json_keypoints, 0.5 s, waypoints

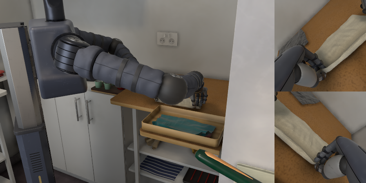R 627 -100 885, 13 10 -99, 64 75 16, 1, tips 14 40 123, 21 55 126, 4 57 125, -13 56 122, -29 57 110. L 502 51 885, 16 4 -99, -88 -44 -16, 2, tips 15 -39 124, 21 -56 125, 4 -57 125, -13 -57 123, -29 -58 110. Base. Camera -34 -1060 1421, 33 87 -37, 93 -37 -3
{"right": {"points": [611.3, -112.6, 1003.0, 620.3, -107.9, 883.0, 633.8, -92.2, 886.5], "thumb": [14.4, 39.7, 123.5], "index": [21.3, 54.5, 126.2], "middle": [4.1, 57.0, 125.2], "ring": [-13.5, 55.9, 122.1], "little": [-28.7, 57.3, 110.2]}, "left": {"points": [483.0, 45.6, 1003.4, 492.4, 45.9, 883.2, 511.9, 55.6, 886.8], "thumb": [14.6, -39.4, 123.6], "index": [21.0, -56.1, 125.2], "middle": [4.1, -57.0, 124.8], "ring": [-13.1, -56.5, 122.5], "little": [-28.9, -58.4, 110.2]}, "base": [0.0, 0.0, 0.000]}

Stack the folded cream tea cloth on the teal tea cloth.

{"right": {"points": [596.6, -123.0, 1004.0, 587.6, -140.0, 883.0, 619.8, -102.3, 885.5], "thumb": [14.8, 23.8, 124.7], "index": [21.1, 69.4, 125.2], "middle": [4.1, 68.8, 125.4], "ring": [-13.0, 69.3, 121.7], "little": [-27.7, 71.4, 109.2]}, "left": {"points": [471.3, 31.4, 1004.0, 456.0, 19.6, 883.0, 500.4, 41.8, 885.4], "thumb": [15.3, -24.5, 124.0], "index": [21.1, -69.2, 125.3], "middle": [4.0, -69.0, 125.0], "ring": [-12.0, -69.8, 121.4], "little": [-27.5, -71.7, 109.4]}}
